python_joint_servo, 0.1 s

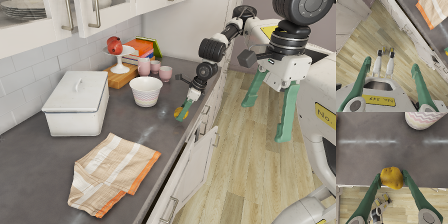R joints 42 105 -22 140 -67 -16 -19, 385 -539 57, 31 -16 -94, -44 -90 1, 62. L joints 170 -4 -86 94 -84 52 -167, 357 -58 357, -4 0 -100, 0 -100 0, 124. Torso joints 430. Camera 694 305 643, -23 -81 -55, -97 24 6
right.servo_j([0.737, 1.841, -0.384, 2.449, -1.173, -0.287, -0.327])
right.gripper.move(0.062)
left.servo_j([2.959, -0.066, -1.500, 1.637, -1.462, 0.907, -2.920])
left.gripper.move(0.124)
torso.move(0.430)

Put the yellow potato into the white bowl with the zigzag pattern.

right.servo_j([0.787, 1.912, -0.343, 2.451, -1.188, -0.206, -0.294])
right.gripper.move(0.058)
